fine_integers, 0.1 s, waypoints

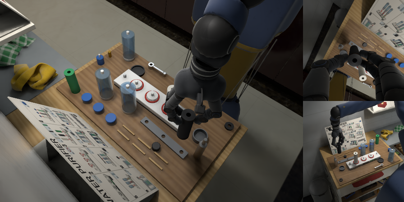R 745 137 246, 1 1 -100, 42 -91 -1, 28, tips 0 -25 176, 15 26 178, -15 25 178. Camera 1069 230 760, -48 -32 -82, -60 80 4
74487,13651,24611,-30595,-6768,-196,2787,0,-2480,17623,1517,2566,17773,-1517,2548,17793

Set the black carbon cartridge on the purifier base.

68853,3988,29559,-30697,-6804,22,1287,0,-1393,17251,1517,1704,17550,-1517,1590,17535
